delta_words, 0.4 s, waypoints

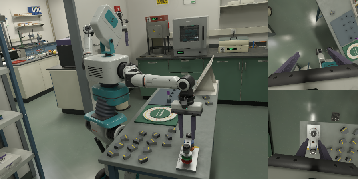R 194 555 883, 0 100 -1, -89 1 45, 42. L -138 242 2001, 0 100 0, 72 0 -69, 128. Base. Camera 1519, -3 32 95, 100 10 0

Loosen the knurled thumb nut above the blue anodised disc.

R right 22 down 7 away 62 cw 27 L right 0
